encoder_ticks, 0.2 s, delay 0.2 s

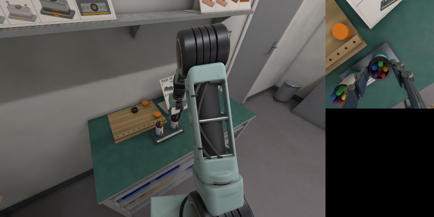R joints -10 35 -13 103 13 38 -14, 550 7 136, 9 1 -100, 7 -100 0, 55. Torso joints 395. Base. Camera 1 129 736, 72 -5 -69, -7 -100 0
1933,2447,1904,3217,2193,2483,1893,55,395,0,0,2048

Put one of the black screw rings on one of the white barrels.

1799,2483,1753,3204,2284,2509,2295,46,395,0,0,2048
